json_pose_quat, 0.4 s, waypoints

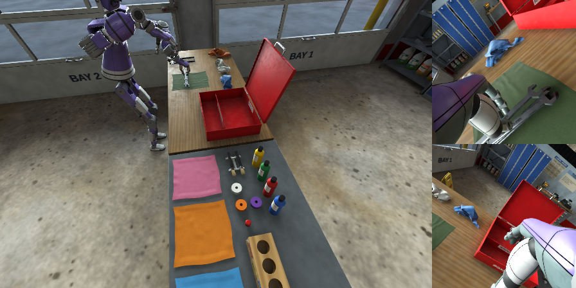R 409 -413 1265, 0 0 -100, 100 0 0, 96, tips 15 -12 123, 21 106 124, 4 106 125, -13 107 122. L 475 -59 923, 0 3 -100, -99 13 1, 6, tips 15 -34 124, 20 -56 125, 4 -54 125, -13 -50 121. Base. Camera 578 -1569 1734, 6 64 -76, 99 -12 -2
{"right": {"position": [0.409, -0.413, 1.265], "rotation": [0.000, 0.707, 0.707, 0.000], "gripper": 0.096, "thumb": [0.015, -0.012, 0.123], "index": [0.021, 0.106, 0.124], "middle": [0.004, 0.106, 0.125], "ring": [-0.013, 0.107, 0.122]}, "left": {"position": [0.475, -0.059, 0.923], "rotation": [0.010, -0.658, 0.753, 0.013], "gripper": 0.006, "thumb": [0.015, -0.034, 0.124], "index": [0.020, -0.056, 0.125], "middle": [0.004, -0.054, 0.125], "ring": [-0.013, -0.050, 0.121]}, "base": [0.000, 0.000, 0.000]}

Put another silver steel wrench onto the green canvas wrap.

{"left": {"position": [0.477, -0.069, 0.919], "rotation": [0.011, -0.658, 0.753, 0.011], "gripper": 0.000, "thumb": [0.014, -0.052, 0.117], "index": [0.020, -0.046, 0.121], "middle": [0.004, -0.048, 0.123], "ring": [-0.012, -0.048, 0.120]}}
